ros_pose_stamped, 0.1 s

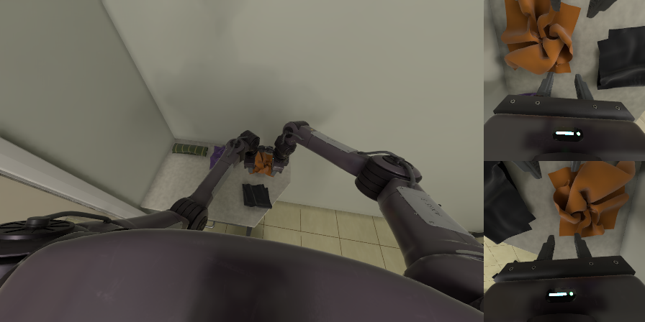R 545 -85 856, 3 6 -100, 100 -3 3, 39. L 546 28 856, 3 -7 -100, -100 -3 -3, 42. Base. Head 9 57. Camera 126 9 1562, 53 8 -84, 15 -99 0
right_pose: {position: {x: 0.5449, y: -0.0852, z: 0.8563}, orientation: {x: -0.718, y: -0.695, z: -0.032, w: 0.012}}
right_gripper: {position: 0.0386}
left_pose: {position: {x: 0.5458, y: 0.0280, z: 0.8563}, orientation: {x: 0.718, y: -0.695, z: 0.036, w: 0.016}}
left_gripper: {position: 0.0419}
base: {forward: 0.0000, left: 0.0000, turn_left: 0.000}
head: {pan: 0.152, tilt: 0.998}

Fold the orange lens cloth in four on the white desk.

right_pose: {position: {x: 0.5564, y: -0.0866, z: 0.8537}, orientation: {x: -0.727, y: -0.686, z: -0.019, w: 0.018}}
left_pose: {position: {x: 0.5571, y: 0.0279, z: 0.8533}, orientation: {x: 0.716, y: -0.697, z: 0.022, w: 0.024}}
